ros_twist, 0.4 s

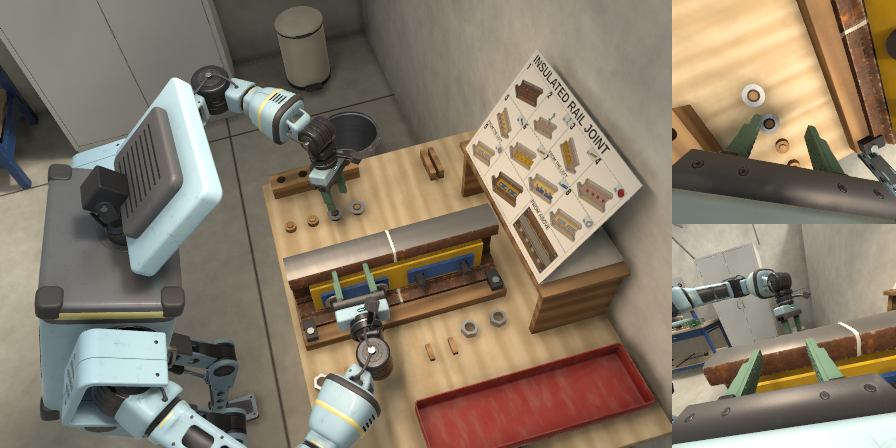R 517 -63 209, 0 100 0, 100 0 0, 60. L 544 241 111, 9 -18 -98, -62 -78 9, 60. Base. Camera 456 -765 1316, 4 61 -79, 97 -22 -12

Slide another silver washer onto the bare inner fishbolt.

right_twist: {linear: {x: -0.071, y: 0.027, z: 0.125}, angular: {x: 0.00, y: 0.00, z: 0.00}}
right_gripper: {position: 0.060}
left_twist: {linear: {x: -0.020, y: 0.061, z: -0.030}, angular: {x: 0.38, y: 0.22, z: 0.35}}
left_gripper: {position: 0.060}
cmd_vel: {linear: {x: 0.000, y: 0.000}, angular: {z: 0.000}}
